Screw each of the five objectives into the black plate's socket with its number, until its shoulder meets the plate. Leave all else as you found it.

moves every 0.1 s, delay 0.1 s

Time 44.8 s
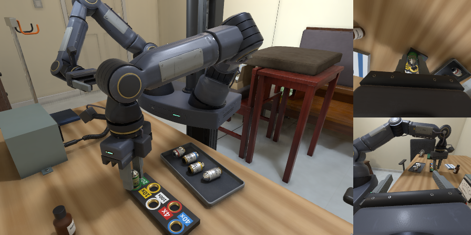C527 R441556421583507444445493417110e408492503 L475587342500600501530499595029e537516388

L500499501500442500490
L501500500500465500500
L500499501500487500500
hold
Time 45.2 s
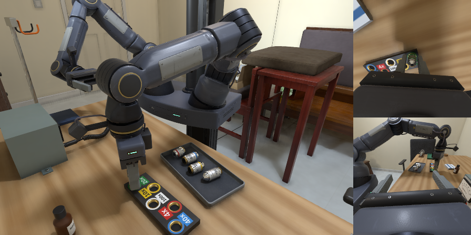C527 R441556421583507444445493417110e408492503 L475587342500600500466500594029e536514389

hold
hold
L501499501500504500500
L501499501500525500496
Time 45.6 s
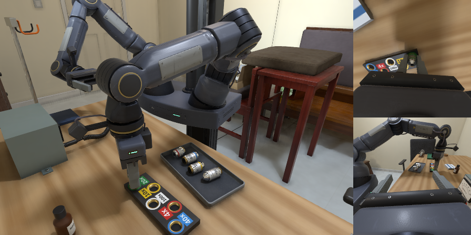C527 R441556421583507444445493417110e408492503 L475587342500600501466500594022e536514389

L501499501500547500500
L501499501500558500500
L501499501499561500500
L501499500499561500500
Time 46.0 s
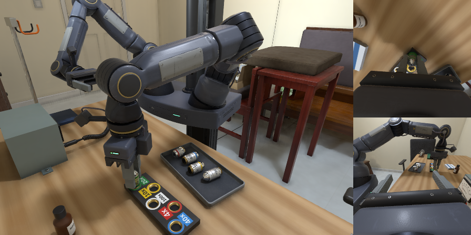C527 R441556421583507444445493417110e408492503 L475587342500600501533499594022e538516388

L501499500500560500500
L500499500500561500500
L500499500500562500500
L500499500500562500500
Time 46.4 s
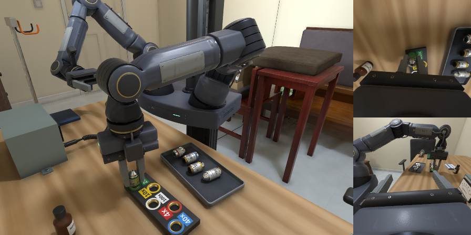C527 R441556422583507444445493417110e408492503 L475587342501600500594499533022e539519387

L500499500500560501500
L500499500500561501500
L500499500499561500500
L500499500499562500500
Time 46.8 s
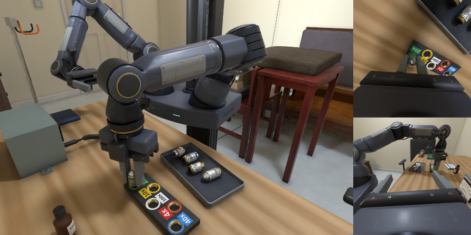C527 R441556421583507444445493417110e408492503 L475587342501600500585500448022e540522385

L500499500500562501500
L499499500500563501500
L499499501500562500500
L499499501500560500500
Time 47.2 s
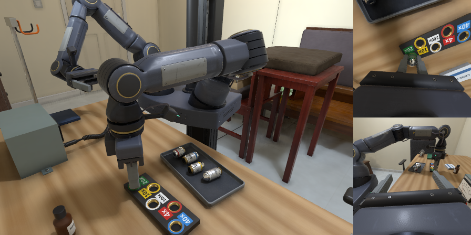C527 R441556421583507444445493417110e408492503 L475587342500600500512500401022e541524384

L499499501500561501500e502510497
L499499501500561501500
L499499501500562500500
L499499502500561500500
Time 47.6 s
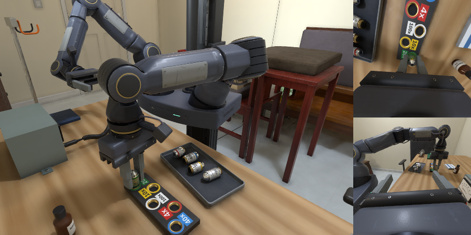C527 R441556421583507444445493417110e408492503 L475587342500600500430500429022e542528383

L500499502500561500500
L500499502500560500500
L500499502500562500500
L500499502500561500500
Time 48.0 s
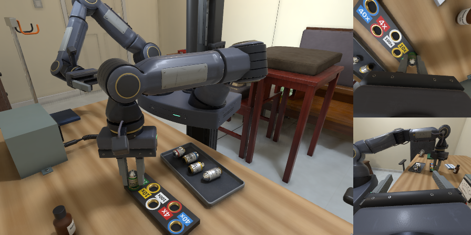C527 R441556421583507444444493417110e408492503 L475587342500600500400500509022e542530383

L500499502500558500510
L500499502500536500507
L501499502500514500500
hold
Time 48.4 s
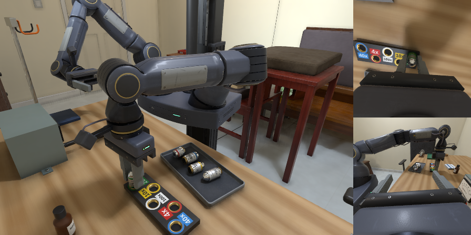C527 R441556421583507444445493417110e408492503 L475587342500600500427500569032e542531382

hold
hold
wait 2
L500499501500475500500
L500499501500450500500e498501500
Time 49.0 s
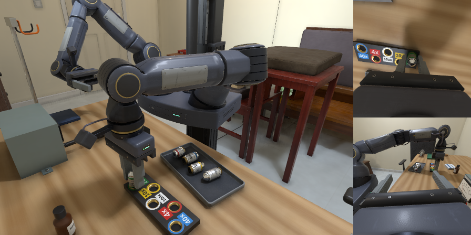C527 R441556421583507444445493417110e408492503 L475587342500600500428500569029e543531382

L500499500500440500500
L500500500500439500500
L500499501500439501500
L500499501500440501500
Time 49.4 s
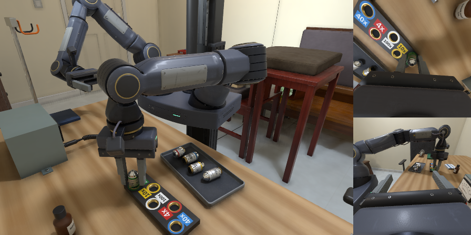C527 R441556421583507444445493417110e409492503 L475587342500600500400500496029e542530383

L501499501500439500500
L500499501500438500500
L500498501500438500500
L501499501500438500500
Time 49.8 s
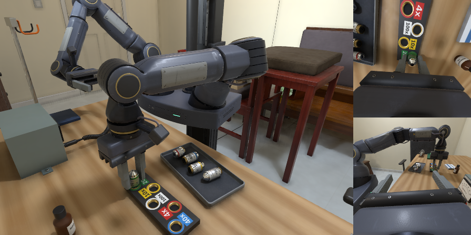C527 R441556421583507444445493417110e409492503 L475587342500600500440500420029e542528383

L501499501500438500500
L500499501500439500500
L500499500500438500500
L501499501500440500500
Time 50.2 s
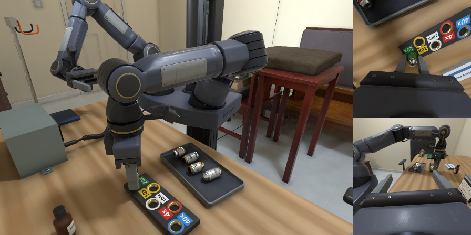C527 R441556421583507444445493417110e408492503 L475587342500600500536500407029e541524385

L501499501500438500500e499497501
L500499501499439500500
L500499500500439500500
L500499501500438500500
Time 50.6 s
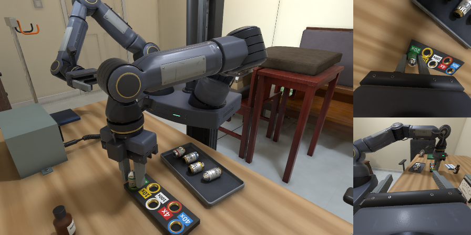C527 R441556421583507444445493417110e408492503 L475587342500600500591500459029e541522385

L501499501500439500500
L500499501500439500500
L500499501500440500500
L501499501500439500500
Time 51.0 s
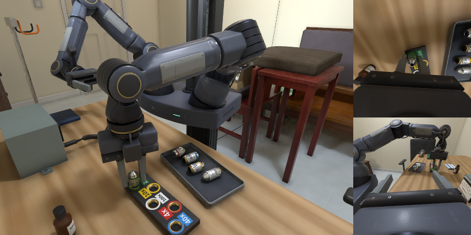C527 R441556421583507444445493417110e408492503 L475587342500600500589500546029e539519387

L501499501500438500500
L501499501500439500500
L500499501500438500500
L500498501500444500490
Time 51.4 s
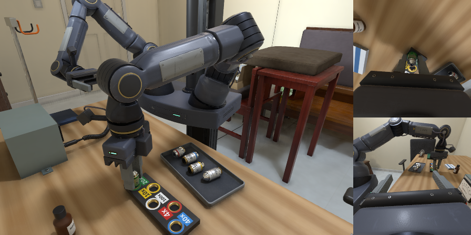C527 R441556421583507444445493417110e408492503 L475587342500600500519500598029e538516388

L500499500500463500500
L501499500500485500500
hold
hold
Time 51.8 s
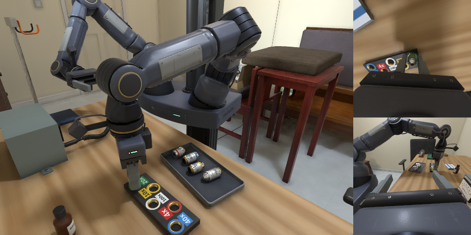C527 R441556421583507444445493417110e408492503 L475587342500600500465500594029e536514389

hold
L500499501500504500500
L500499501500525500496
L500500501500548500500
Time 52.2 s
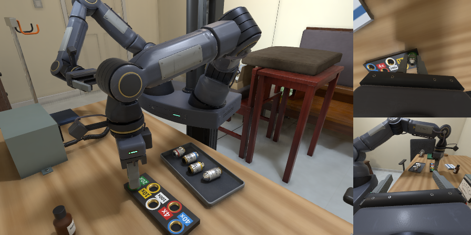C527 R441556421583507444445493417110e408492503 L475587342500600500467500594022e536514389

L500500501500559500500
L501500501500561500500e505512494
L501500501500561500500
L501500501500562500500
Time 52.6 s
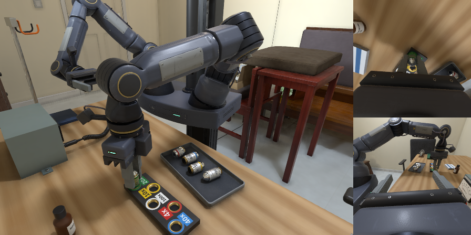C527 R441556421583507444445493417110e408492503 L475587342500600500542500591022e538517388

L500500501500562500500
L500500501500562500500
L500500501500561500500
L500500501500561500500
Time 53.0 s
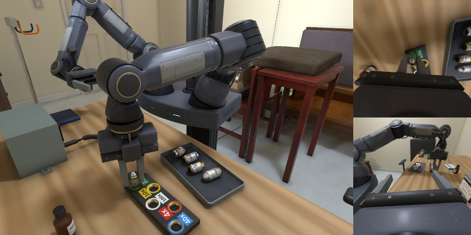C527 R441556421583507444445493417110e408492503 L475587342500600500597500523022e540520386

L500500501500560500500
L500500501500562500500
L500500501500561500500
L500500501500561500500
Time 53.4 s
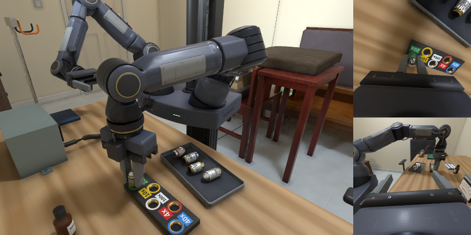C527 R441556421583507444445493417110e408492503 L475587342500600500579500438022e541523385

L500500501500561500500
L500500501500561500500
L500500501500560500500
L500500501500560500500
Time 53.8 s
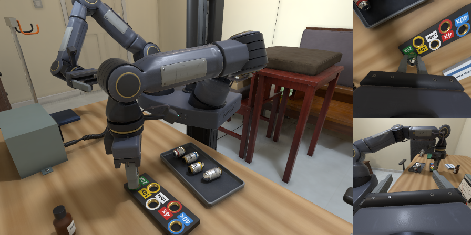C527 R441556421583507444445493417110e408492503 L475587342500600500500500400022e541525384

L500500501500561500500
L500500501500561500500e500510497
L500500501500561500500
L500500501500562500500
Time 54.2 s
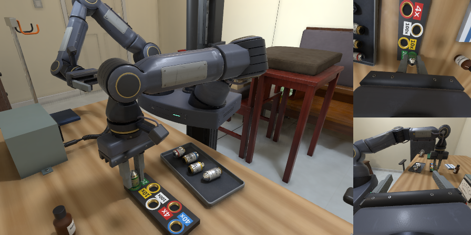C527 R441556421583507444445493417110e408492503 L475587342500600500423500436022e542528383

L500500501500561500500
L500500501500562500500
L500500501500562500500
L500500501500556500510
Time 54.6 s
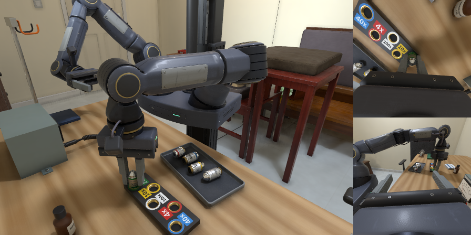C527 R441556421583507444445493417110e408492503 L475587342500600500402500522022e542530382

L500500501500537500507
L500500501500513500500
hold
L500500501500500500500
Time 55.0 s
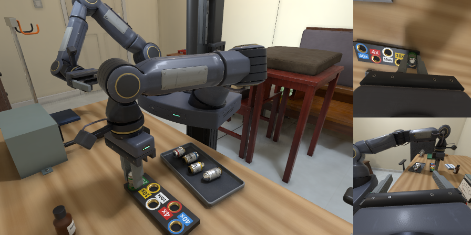C527 R441556421583507444445493417110e408492503 L475587342500600500427500569022e542532382

hold
L501499501
hold
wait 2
L500499501500475500500
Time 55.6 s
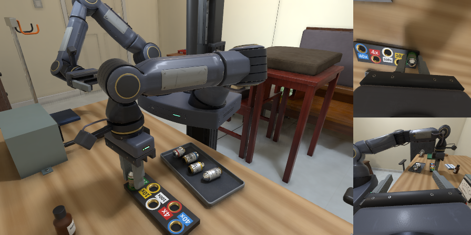C527 R441556421583507444445493417110e408492503 L475587342500600500428500569029e542532382

L500499501500450500500
L500499501500439500500e499498501
L501499501500440500500
L501499501500439500500
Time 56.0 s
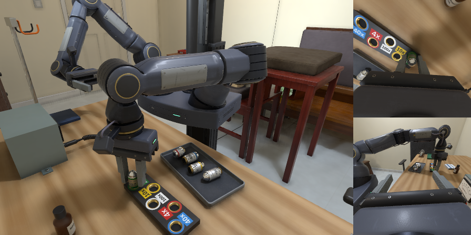C527 R441556421583507444445493417110e408492503 L475587342500600500402500518029e542530383

L500498500500439500500
L500499501500439500500
L500499501500439500500
L500499501499438500500
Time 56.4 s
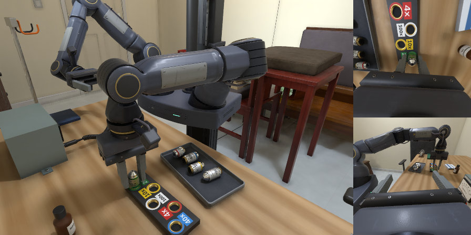C527 R441556421583507444445493417110e408492503 L475587342500600501424501435029e542528383

L500499500499438500500
L501499501500438500500e499498501
L501499501500439501500
L501499501500438500500
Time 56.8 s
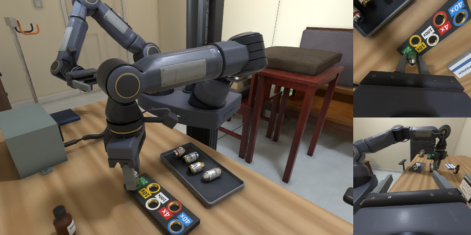C527 R441556421583507444445493417110e408492503 L475587342500600500503500400029e541526384

L500499500500438500500
L500499501500440500500
L501499501500439500500
L501499501500438500500
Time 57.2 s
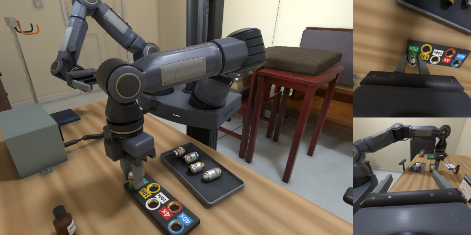C527 R441556421583507444445493417110e408492503 L475587342500600500580500440029e541523385

L500499501500438500500
L500499501500438500500
L500499501500438500500
L501499501500439500500
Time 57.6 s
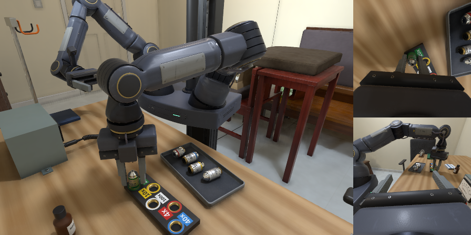C527 R441556421583507444445493417110e408492503 L475587342500600500597500526029e540520386

L500498501500438500500
L500499501500438500500e495496502
L500499501500439500500
L501499500500440500500
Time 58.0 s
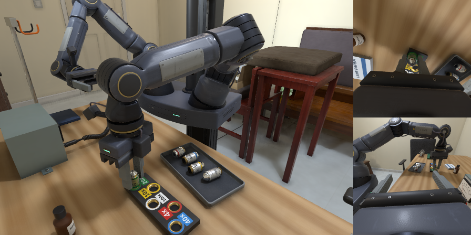C527 R441556421583507444445493417110e408492503 L475587342500600500540500592029e538517388

L500498500500443500490
L500499501500464500500
L501500501500486500500
hold
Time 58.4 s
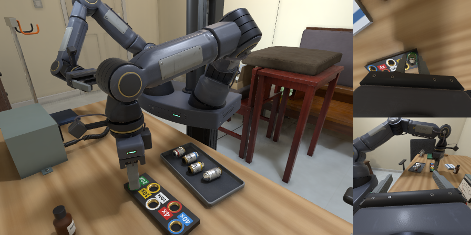C527 R441556421583507444445493417110e408492503 L475587342500600500467500594029e536514389

hold
L500499501
L500499501500505500500
L500499501500525500496
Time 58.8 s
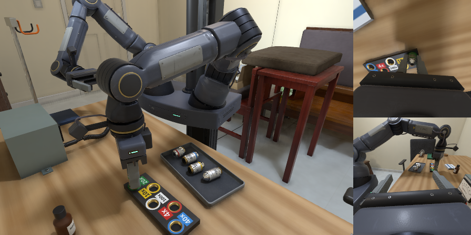C527 R441556421583507444445493417110e408492503 L475587342500600500465500594022e536514389

L500499501500547500500
L500499501500559500500
L500499501500562500500
L500499501500562500500
